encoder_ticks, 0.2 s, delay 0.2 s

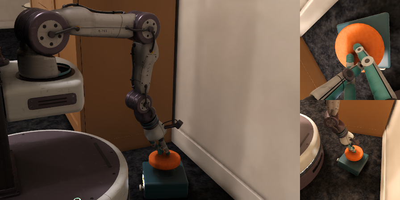R joints -14 87 103 -39 167, 447 99 160, 47 12 -87, -77 -42 -48, 25, tips 0 28 109, 12 7 131, -13 7 130. Torso joints 152. Camera -56 -902 759, 38 86 -35, 91 -40 1
1885,3038,3221,1599,3954,25,0,28,109,12,7,131,-13,7,130,152

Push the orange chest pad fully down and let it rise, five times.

1887,3089,3165,1604,3951,23,0,28,110,12,7,131,-13,7,130,151
